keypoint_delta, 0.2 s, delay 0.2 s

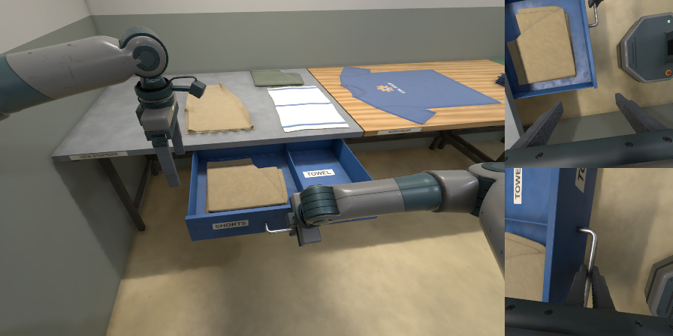R 126 621 410, -5 93 37, 13 38 -92, 12. L -187 373 433, 0 100 0, 13 0 -99, 110. Base. Head -7 41. Camera 1301, 0 66 75, 100 0 0

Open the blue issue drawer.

R502500488502502496500498504 L500500500 B500500500
